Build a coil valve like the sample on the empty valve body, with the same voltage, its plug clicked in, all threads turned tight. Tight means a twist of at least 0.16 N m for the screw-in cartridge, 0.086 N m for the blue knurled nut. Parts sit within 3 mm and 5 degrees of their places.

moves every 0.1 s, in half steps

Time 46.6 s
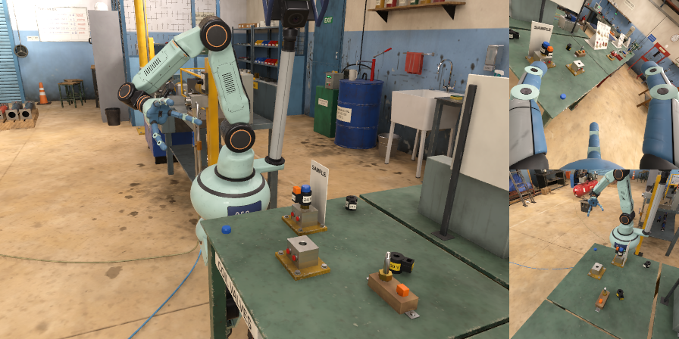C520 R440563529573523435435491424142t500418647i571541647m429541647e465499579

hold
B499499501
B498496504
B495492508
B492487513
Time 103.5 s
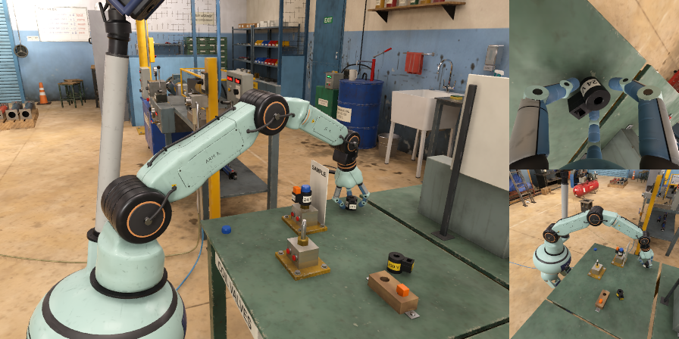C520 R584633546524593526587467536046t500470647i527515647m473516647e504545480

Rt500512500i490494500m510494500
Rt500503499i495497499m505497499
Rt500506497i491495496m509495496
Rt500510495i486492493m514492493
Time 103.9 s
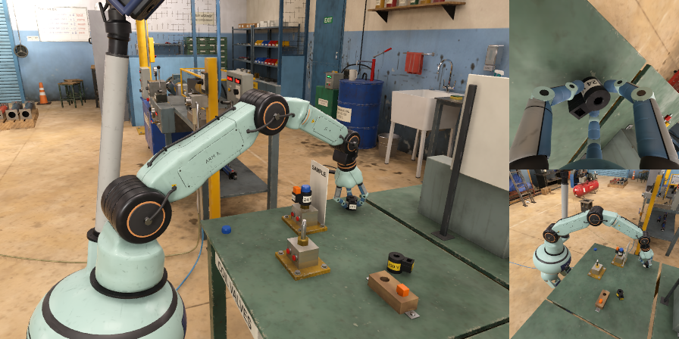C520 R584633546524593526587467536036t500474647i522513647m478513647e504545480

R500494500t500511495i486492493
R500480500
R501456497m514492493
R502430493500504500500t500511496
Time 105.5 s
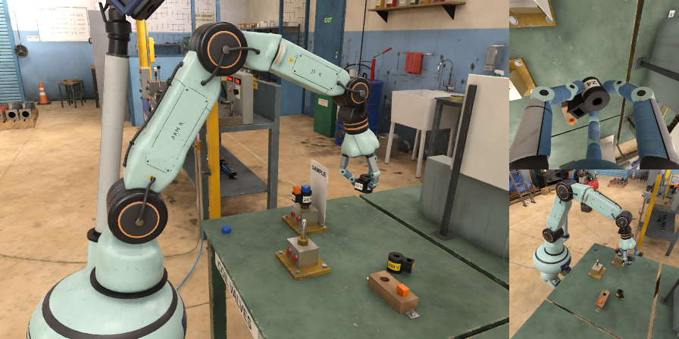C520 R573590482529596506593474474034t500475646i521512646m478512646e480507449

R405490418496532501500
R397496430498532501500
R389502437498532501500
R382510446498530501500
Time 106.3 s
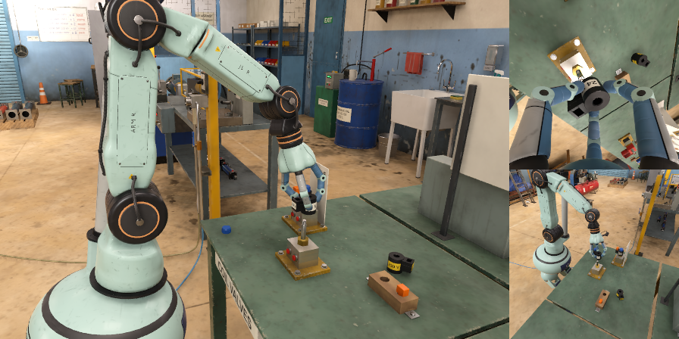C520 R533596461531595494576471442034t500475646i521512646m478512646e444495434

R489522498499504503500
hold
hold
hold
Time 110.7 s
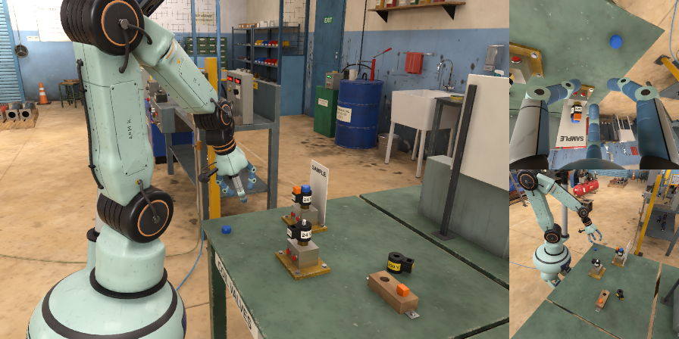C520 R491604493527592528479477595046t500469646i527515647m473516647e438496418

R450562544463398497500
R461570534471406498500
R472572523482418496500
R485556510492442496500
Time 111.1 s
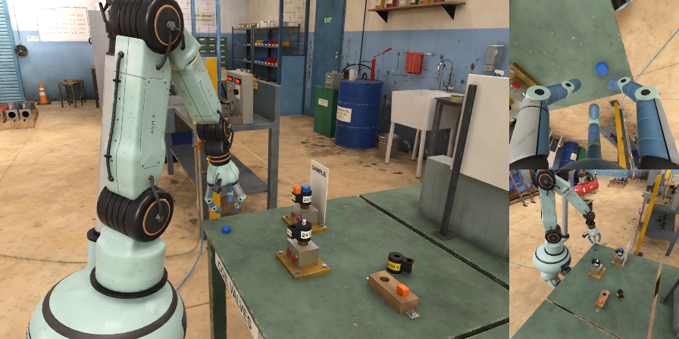C520 R481620502512598517415501553046t500469646i527515647m473516647e451496436

R493536503497464497500
R498516501499482498500
R500506500
hold
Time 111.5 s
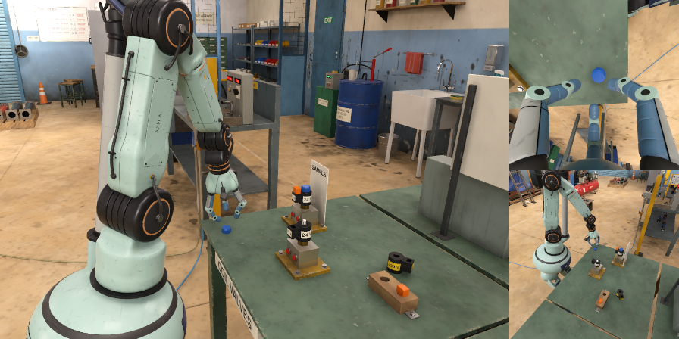C520 R480625503511598518407503537046t500469646i527515647m473516647e453497441

hold
hold
R500502500497500503500t500501500i497499499m503499499
R500508500491500505500t500505498i492495497m508495497
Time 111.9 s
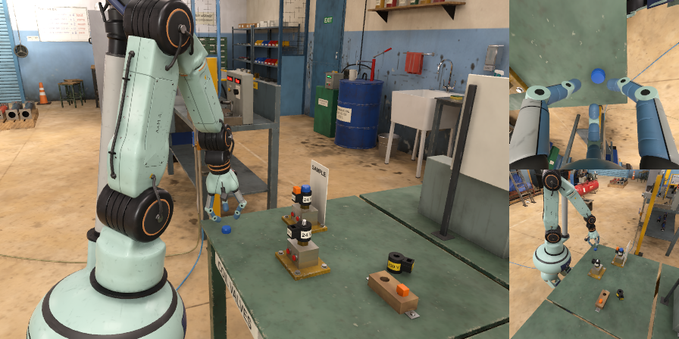C520 R480625503510598517407503538046t500469646i527515647m473515647e453497441

R501518502482500509500t500501500i497498499m503498499
R501530502477500513500t500506499i492496498m507496498
R501540502481500511500t500500501i500500501m500500501
R500544500488500509500t500505499i493496498m507496498
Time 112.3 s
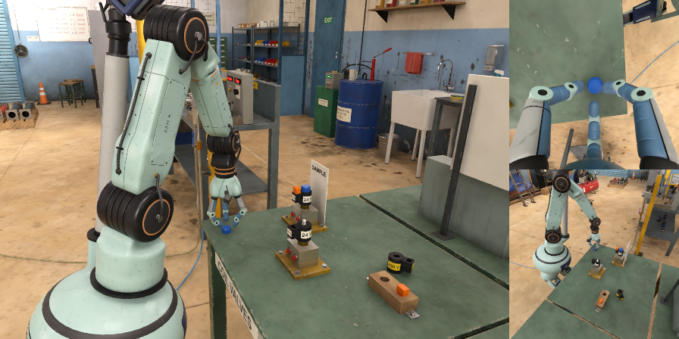C520 R479633503501600502407500537033t500474646i520511645m479512645e459500452

R500536500493500505500t500498501i504503502m496502502
R500526500
R500514500
R499506498
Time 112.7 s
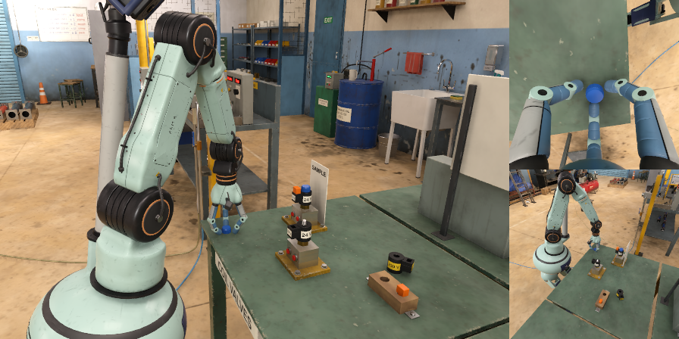C520 R479637503500600500407500537038t500472646i523513647m477513646e463502458

hold
Ri502501500m499501500
R500502500m499501500
Ri503501500m499502500
hold
Rm498502501
Rt500505501i496497501m504498501
Rt500510500i491494500m509495500
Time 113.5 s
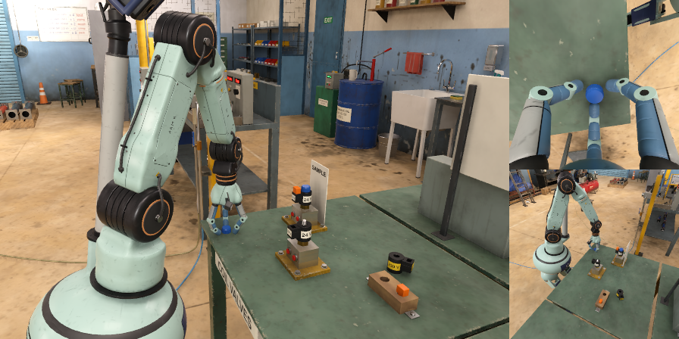C520 R479637503500600500407500538040t500473646i525514646m476514646e462502458

Rt500506500i495497500m504497500
Rt500509496i488494495m512493495
Rt500516493i480489489m520488489
Rt500521489i474485483m526485483
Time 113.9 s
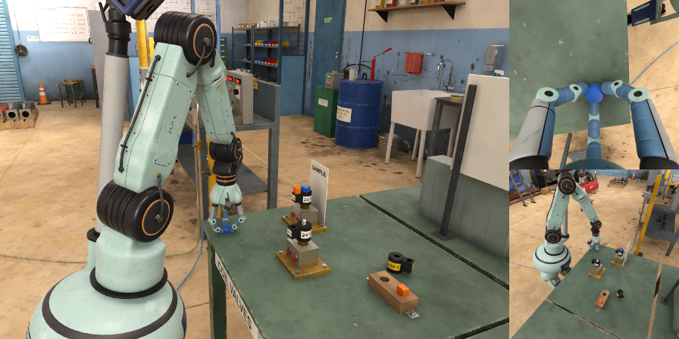C520 R479638503500600500407500538023t500481645i517510645m483510646e463502458

R500498500i476486485m525486484
R500488500t500519490
R502472499
R505446496500496500500
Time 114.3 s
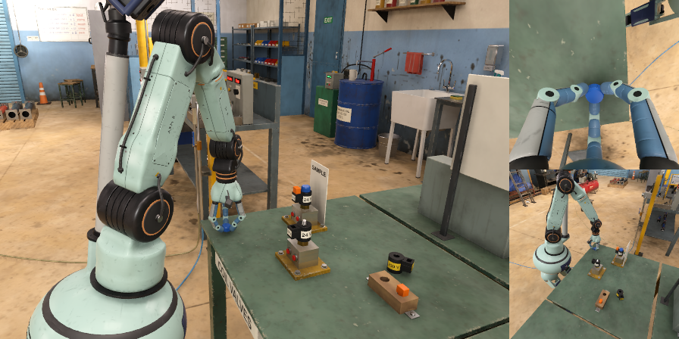C520 R480635502500600500407500537022t500482645i517509645m484510645e461501456

R512422491500492500500
R526406479500488500500
R543400467500484500500
R560408454500484500500
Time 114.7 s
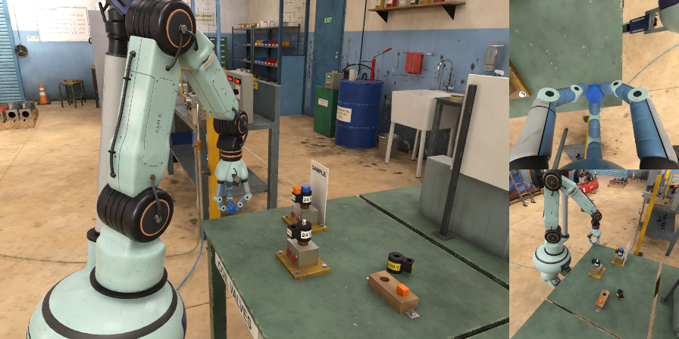C520 R485615498500600501404500529022t500482645i517509645m484510645e453496440

R573418443500482500500
R585432436498482501500
R589448430497482499500
R594460426497482499500
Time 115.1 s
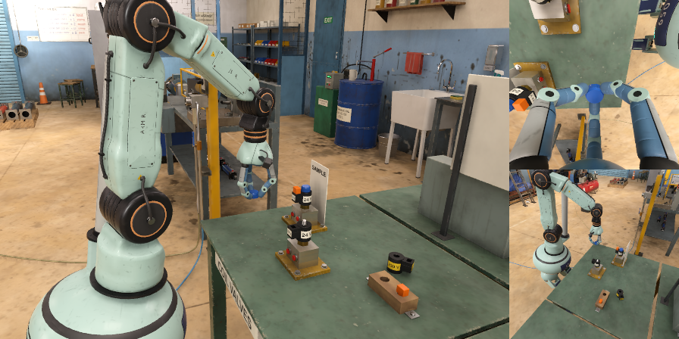C520 R502600484500600502401499516022t500482645i517509645m484510645e446495433

R595472424497482499500m523485485
R599488422497482499500
R597502423497484499500
R582520435499488498500
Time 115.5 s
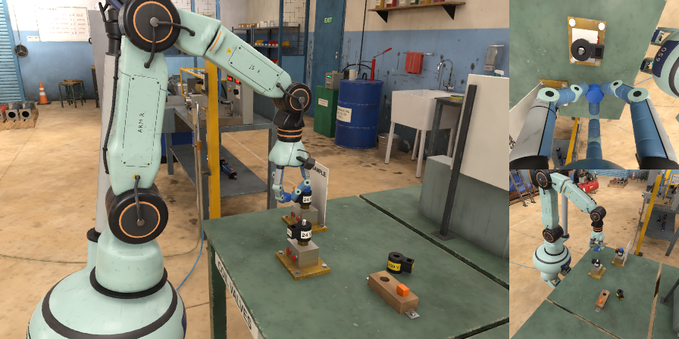C520 R522596468499600501400499503022t500482645i517509645m484510645e451496437

R564534448499490496500
R536536470497492497500
R515532488
R503518497
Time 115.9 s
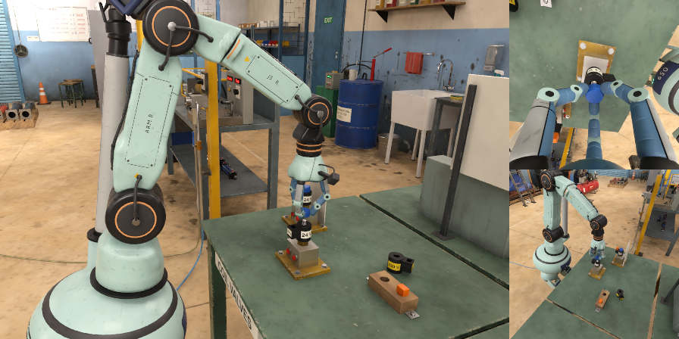C520 R531603460500600501400500497022t500482645i517509645m484510645e459498440

R502508499
R500502500
hold
hold
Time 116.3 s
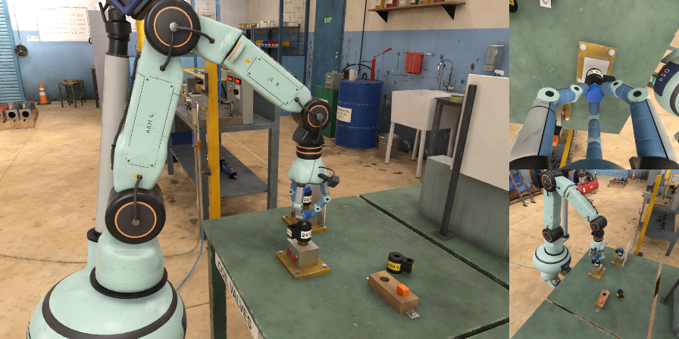C520 R531603460500600500400500498022t500482645i517509645m484510645e459498440

R500504500
R500508500
R500510500
R500510500
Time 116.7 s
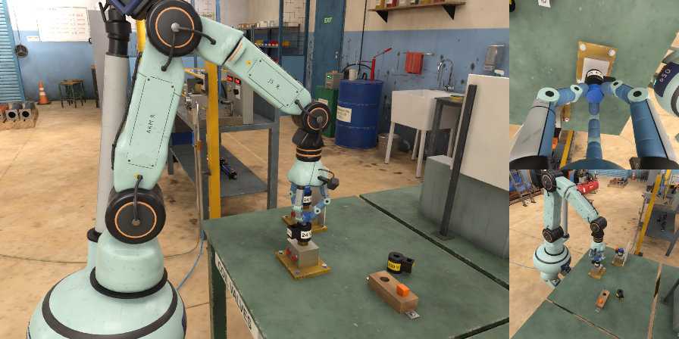C520 R531605460500600500400500498022t500482645i517509645m484510645e460498440

R500508500
R500508500
R500508500
R500508500
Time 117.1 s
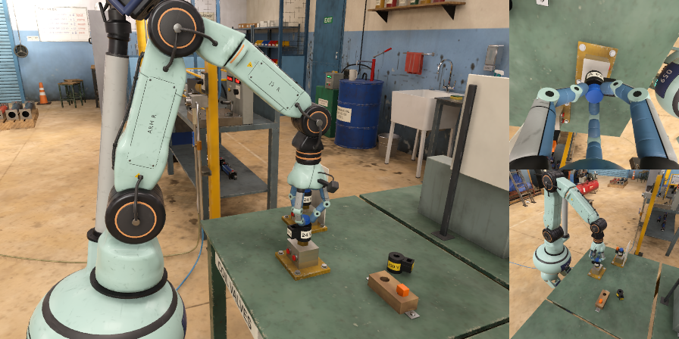C520 R531607460500600500400500498022t500482645i517509645m484510645e461498440

R500506500
R499506498
hold
hold
R500504500500524500500
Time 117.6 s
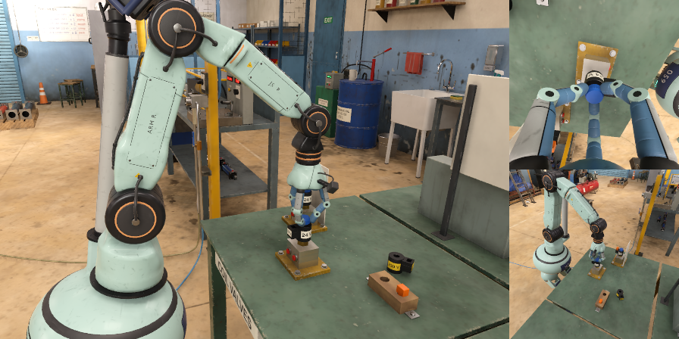C520 R531607460501600500400501498022t500482645i517509645m484509645e461498440

R500504500500554500500
R499506498500584500500
R499506498501606502500
R499504498501616502500
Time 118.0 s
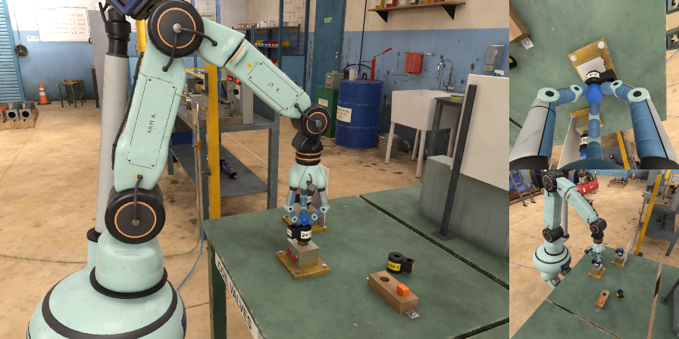C520 R531607460501600501421500562022t500482645i517509645m484510645e461498440

R500504500501618502500
R500504500498620501500
R499504498498620501500
R500504500500618500500
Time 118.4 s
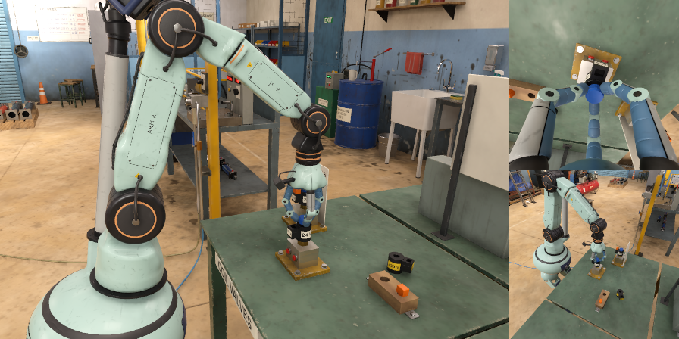C520 R531607460501600500499500600022t500482645i517509645m484510645e461498440

R500504500501620502500
R500504500501620502500
R500504500500620500500
R500504500500618500500
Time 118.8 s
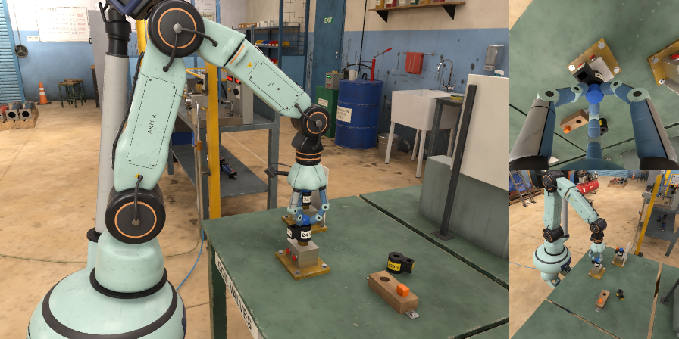C520 R531607460500600500577500564022t500482645i517509645m484510645e461498440

R500504500500618500500
R500504500500618500500
R500502500500618500500
R502502499501620502500
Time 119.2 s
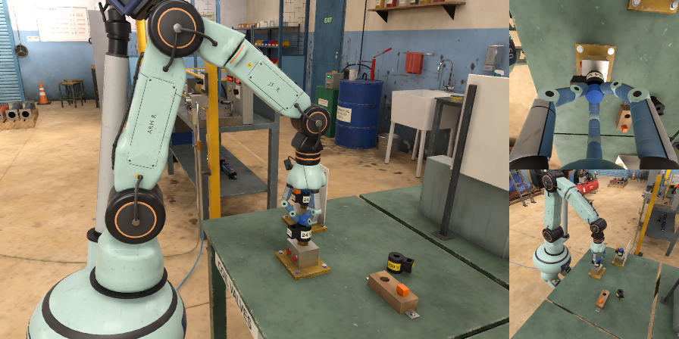C520 R531607460500600500598500480022t500482645i517509645m484510645e461498440

R502504499501618502500
R502502499500618500500
R500502500500618500500
R500502500500618500500
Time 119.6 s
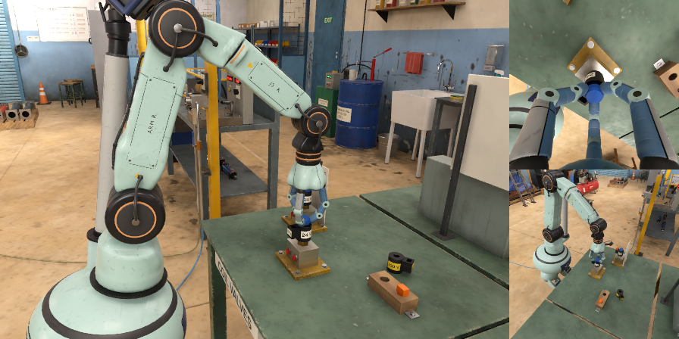C520 R531607460500600501546501411022t500482645i517509645m484509645e461498440

R502502499500620500500
R502502499500618500500
R502502499500618500500
R502502499500618500500
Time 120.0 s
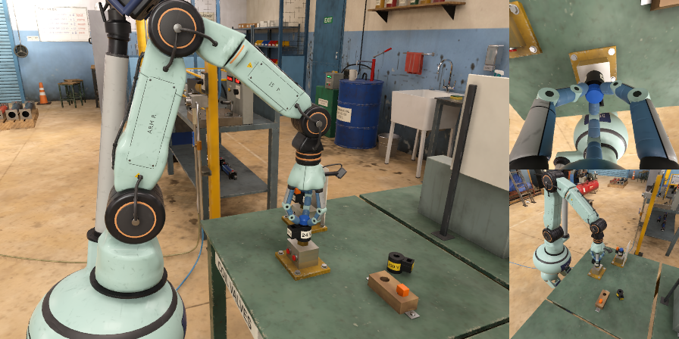C520 R531607460500600501460501408022t500482645i517509645m484509645e461498440

R502502499500614500500
R502502499498594501500
R499502498498568501500
R499502498500536500500
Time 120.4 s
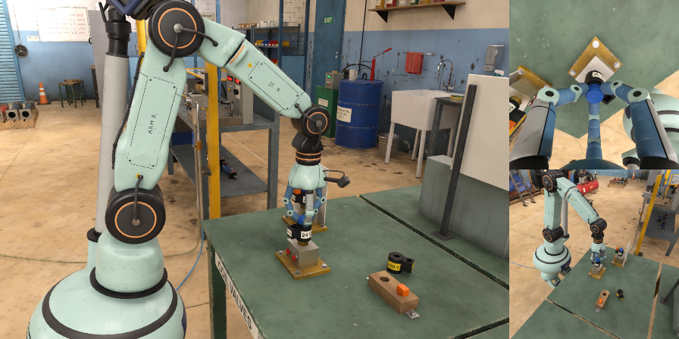C520 R531607460501600500414501449022t500482645i517509645m484509645e461498440

hold
hold
R502502499500502500500t500515492i482490490m519489489
Rt500505498i494496497m507496497
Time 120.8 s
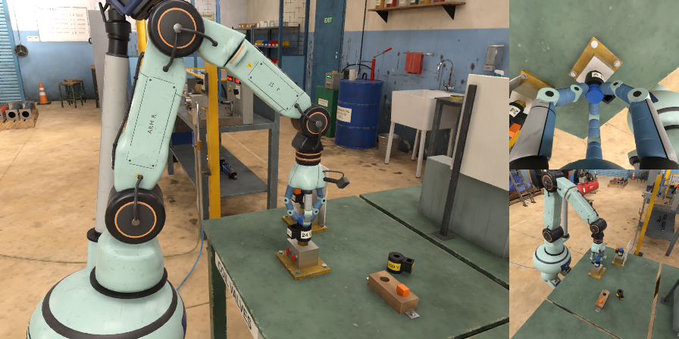C520 R531607460501600501412501452022t500482645i517509645m483510645e461498440

R499502498500478500500t500499500i501500500m499500500
R500502500500450500500t500497500i503501500m498501500
R500502500500418500500t500496500i504502500m497502500
R500502500500392500500
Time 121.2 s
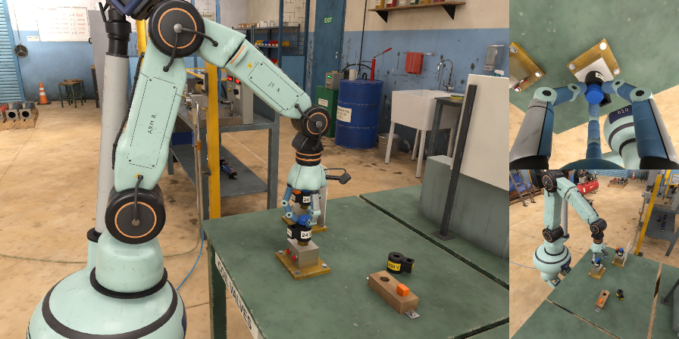C520 R531607460500600501435501424028t500479646i519510645m481511646e461498440

R500500500500382500500
R500500500500382500500t500498500m498501500
R500500500499382498500t500497501i501501501m498502501
R500500500499382498500i502502501
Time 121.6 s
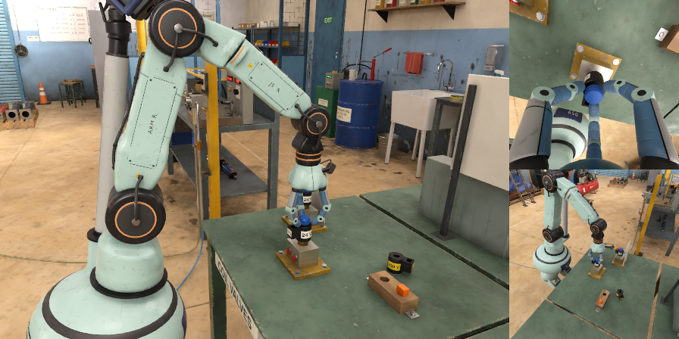C520 R531607460501600500518500402033t500476646i521512646m479512646e461498440

R499498498500382500500m498501501
R499498498500382500500t500499500
R500500500500382500500t500499500
R500500500500382500500
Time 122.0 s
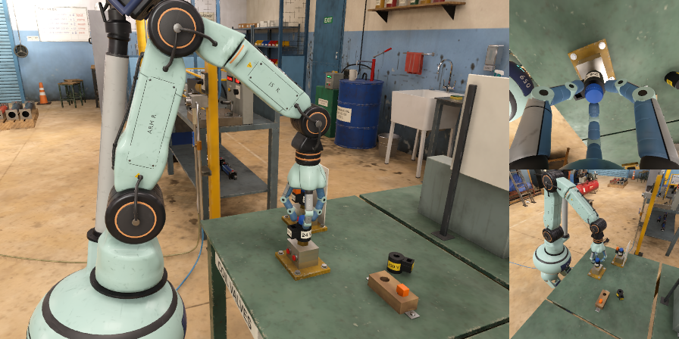C520 R531607460501600500588500452037t500474647i523513646m477513647e461498440

R500500500500382500500
R500500500500382500500
R500500500500382500500
R500500500500380500500
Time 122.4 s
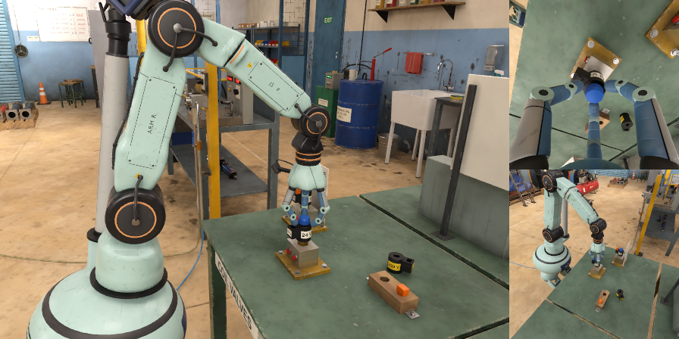C520 R531607460500600501587499549037t500473647i523513646m477513647e461498440

R500500500500382500500
R500500500500382500500
R500500500500384500500
R500500500499382498500
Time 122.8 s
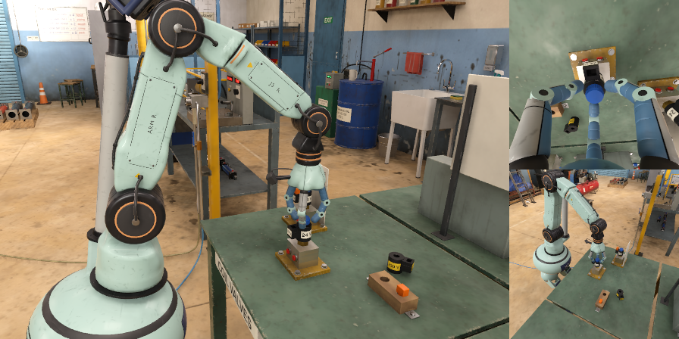C520 R531607460500600501517499599037t500473647i523513646m477513647e461498440

R501500502499380498500
R500500500500382500500
R500500500500382500500
R500500500500382500500
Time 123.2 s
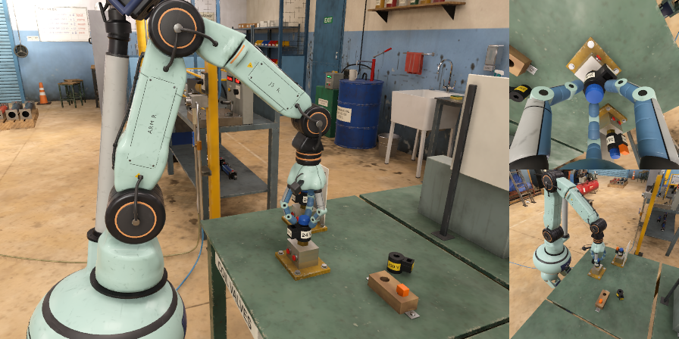C520 R531607460500600501433500574037t500473647i523513646m477513647e461498440

R500500500500382500500
R500500500500386500500
R500500500499408498500
R500500500499434498500
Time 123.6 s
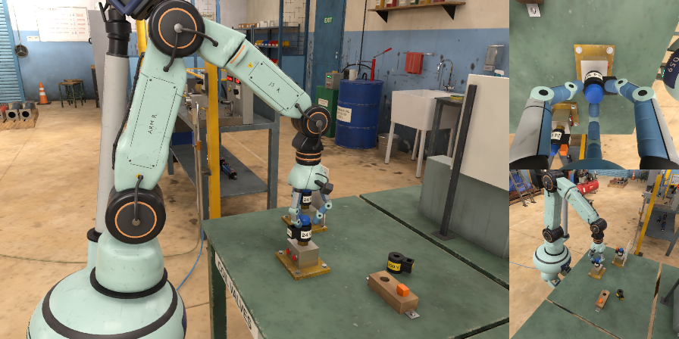C520 R531607460500600500400500508037t500473647i523513646m477513647e461498440

R500500500500464500500
hold
R500500500500498500500
hold
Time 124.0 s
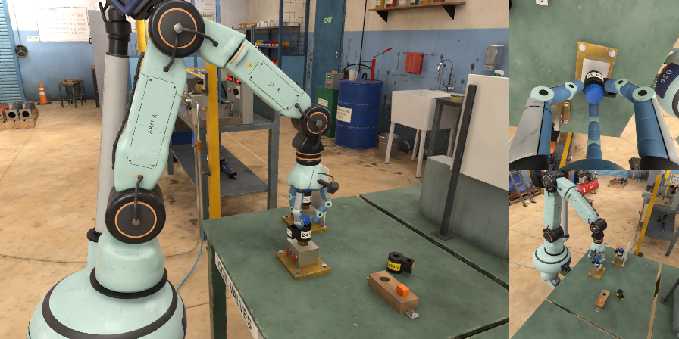C520 R531607460500600500400500497037t500473647i523513646m477513647e461498440

hold
R502500499500504500500t500505500i496498500m505498500
R502500499500510500500
R500500500500528500500t500505500i496498500m505497500
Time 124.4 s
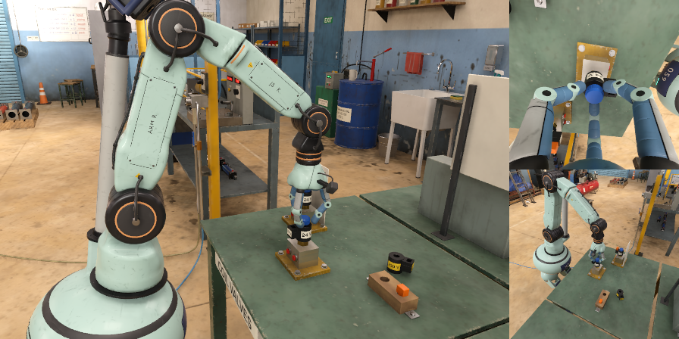C520 R532607460500600500400500503030t500478647i520512646m481512647e461498440

R500500500500552500500t500505500i496498500m505497500
R500500500500582500500t500504500i496498500
R500500500500606500500t500501500i500499500m502499499
R500500500500616500500t500505498i494496497m507495496
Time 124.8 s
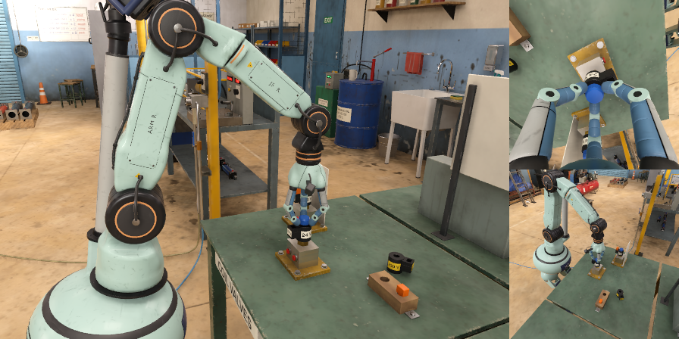C520 R531607460500600500423500564026t500480647i519510647m483511647e461498440

R500500500500616500500t500509495i488493493m513491492
R500500500500616500500t500512494i484492492m516489491
R500500500501616502500t500512494i484492492
R500500500501618502500
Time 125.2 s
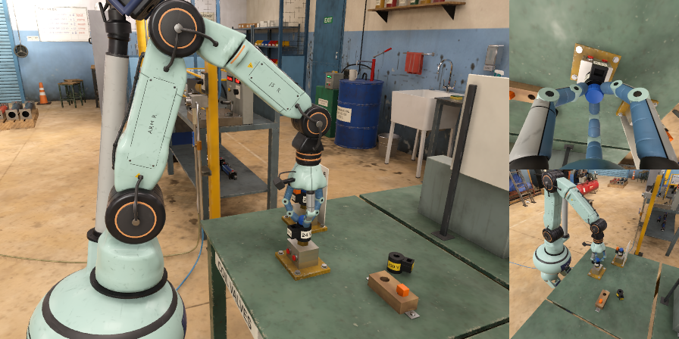C520 R531607460500600500501500600023t500481646i517510646m484510646e461498440

R500498500500618500500
R500498500500618500500
R500500500500616500500
R500498500500618500500
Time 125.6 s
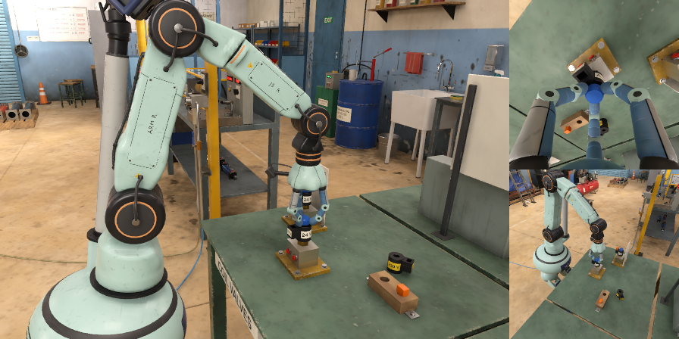C520 R531607460500600500578500562023t500481646i517510646m484510646e461498440

R500498500500618500500
R500500500500616500500
R500498500500616500500
R502498499500618500500
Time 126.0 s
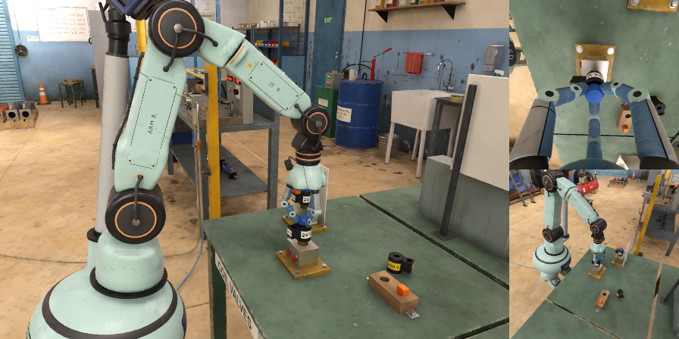C520 R531607460500600500598500479023t500481646i517509646m484510646e461498440

R502498499500618500500
R500498500500618500500
R500498500500616500500
R500498500500618500500
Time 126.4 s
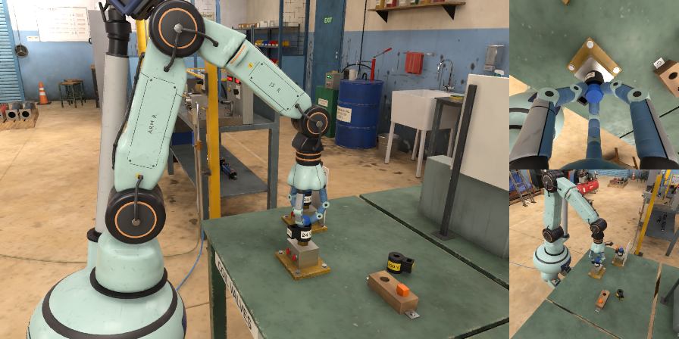C520 R531607460500600500545500411023t500481646i517509646m483509646e461498440

R500498500500618500500
R502498499500616500500
R502498499500616500500
R500498500500618500500
